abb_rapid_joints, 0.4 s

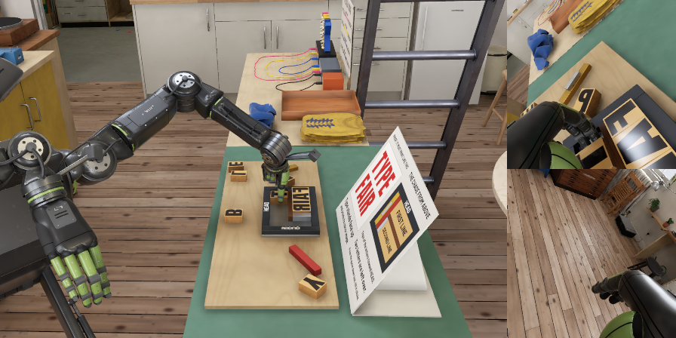R joints 118 14 -83 103 83 -97 88, 424 30 265, 0 0 -100, 100 0 0, 96, tips 15 -12 123, 21 106 124, 4 106 125, -13 107 122, -28 104 102. L joints 30 111 -57 92 78 -87 127, 186 700 44, -1 -2 -100, 72 -69 0, 35, tips 15 -21 125, 24 -71 125, 6 -71 126, -10 -43 56, -22 -42 51. Torso joints 287. Base. Camera 1141 -196 828, -68 56 -47, 65 76 -3
T_ROB_R: MoveAbsJ [118.5,14.3,-82.9,103.0,83.1,-96.6,87.8], vmax, fine, tool0;
T_ROB_R: g_MoveTo 96.0;
T_ROB_R: Set_thumb [14.9,-12.1,123.1];
T_ROB_R: Set_index [21.1,105.7,124.2];
T_ROB_R: Set_middle [3.9,106.3,125.3];
T_ROB_R: Set_ring [-12.5,106.7,121.6];
T_ROB_R: Set_little [-28.1,104.4,102.2];
T_ROB_L: MoveAbsJ [29.7,111.2,-56.5,92.2,77.9,-86.9,126.5], vmax, fine, tool0;
T_ROB_L: g_MoveTo 34.7;
T_ROB_L: Set_thumb [14.9,-21.3,124.7];
T_ROB_L: Set_index [24.3,-70.9,125.4];
T_ROB_L: Set_middle [6.5,-71.1,125.8];
T_ROB_L: Set_ring [-10.2,-42.6,56.0];
T_ROB_L: Set_little [-22.1,-41.9,50.7];
Set_torso [286.9];
Set_base [0.0,0.0,0.0];

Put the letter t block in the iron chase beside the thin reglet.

T_ROB_R: Set_thumb [14.9,-12.0,123.1];
T_ROB_L: MoveAbsJ [29.7,111.1,-56.6,92.2,77.9,-86.8,126.5], vmax, fine, tool0;
T_ROB_L: g_MoveTo 42.6;
T_ROB_L: Set_thumb [14.8,-17.3,124.7];
T_ROB_L: Set_index [24.3,-74.9,125.4];
T_ROB_L: Set_middle [6.5,-75.1,125.8];
T_ROB_L: Set_ring [-10.2,-41.6,58.0];
T_ROB_L: Set_little [-22.1,-40.9,51.7];
Set_base [-0.1,0.1,0.0];
